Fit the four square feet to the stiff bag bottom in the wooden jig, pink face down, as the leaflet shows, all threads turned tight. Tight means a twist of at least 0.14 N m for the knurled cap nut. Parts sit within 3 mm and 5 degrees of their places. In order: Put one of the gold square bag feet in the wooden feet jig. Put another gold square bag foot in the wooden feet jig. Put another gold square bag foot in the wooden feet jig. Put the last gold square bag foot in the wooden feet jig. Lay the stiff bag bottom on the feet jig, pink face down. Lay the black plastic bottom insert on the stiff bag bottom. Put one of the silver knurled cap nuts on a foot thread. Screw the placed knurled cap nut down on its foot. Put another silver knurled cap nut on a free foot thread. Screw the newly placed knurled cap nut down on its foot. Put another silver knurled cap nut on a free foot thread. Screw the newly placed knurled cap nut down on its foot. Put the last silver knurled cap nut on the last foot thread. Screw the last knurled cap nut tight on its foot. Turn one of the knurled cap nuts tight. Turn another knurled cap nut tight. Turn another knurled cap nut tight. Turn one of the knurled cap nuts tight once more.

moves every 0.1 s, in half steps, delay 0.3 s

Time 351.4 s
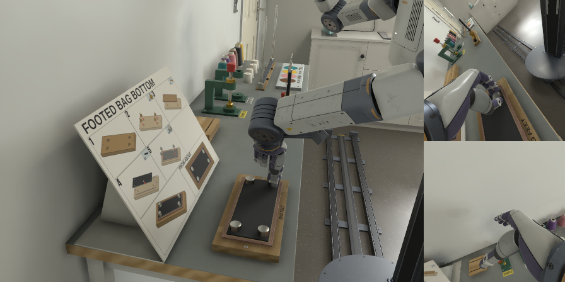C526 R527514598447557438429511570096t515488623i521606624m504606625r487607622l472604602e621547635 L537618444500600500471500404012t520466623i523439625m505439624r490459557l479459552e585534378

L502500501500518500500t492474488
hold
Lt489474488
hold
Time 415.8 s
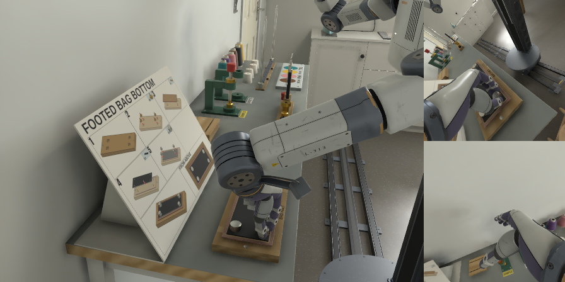C526 R527514598447557438429511570096t515488623i521606624m504606625r487607622l472604602e621547635 L526619399500600500448500415012t520467624i523439625m505440624r490458556l478458551e582538382

Lt490479491
Lt494489496i498506498m500504498
Lt501500500i501500500m501500500
Lt500502500i500498500m500498500
Lt500504500i500496500m500496500
Lt498510500i500489500m500489500r500501502l500501501
Lt496514500i499486500m501485500r500500504l500500503
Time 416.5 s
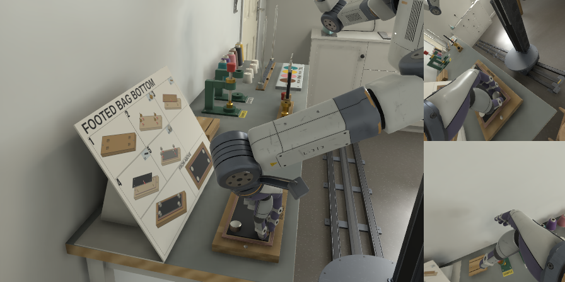C526 R527514598447557437429511570096t515488623i521606624m504606625r487607622l472604602e621547635 L526619399500600500446500416014t521468624i525439626m505439625r490457556l478458551e582538382

Lt496510500i499490500m501490500r500501505l500501504
Lt496505500i499496500m501496500r500501503l501503504
Lm500501500r500503504l501502505
Lr500501504
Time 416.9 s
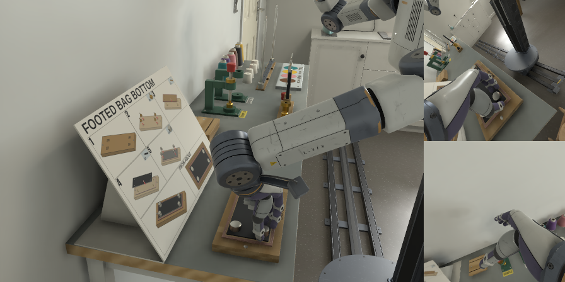C526 R528514598447557437429511570096t515488623i521606624m504606625r487607622l472604602e621547635 L526618399500600500445500416037t518479625i525427626m506426625r490458559l478459553e582538382

Lr500501504
Ll500500502
L500492500r500500502
L500476500
